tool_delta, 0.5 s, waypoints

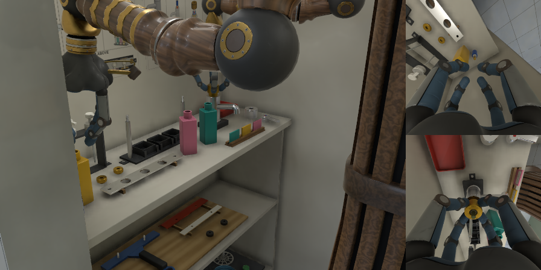R 34 353 1365, -1 100 0, 4 0 -100, 34, tips 0 -27 178, 27 0 179, 0 27 179, -27 0 178. L -270 308 787, -13 99 -2, 87 10 -49, 35, tips 0 27 179, 27 0 179, 0 -27 179, -27 0 179. Base. Camera 1354, 0 37 93, 100 1 0

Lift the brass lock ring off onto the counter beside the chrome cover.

R504499447500500500485t500533479i455498468m502454466r542500469 L499500500500500500499t500500500i500500500m500500500r499500500 B500500500
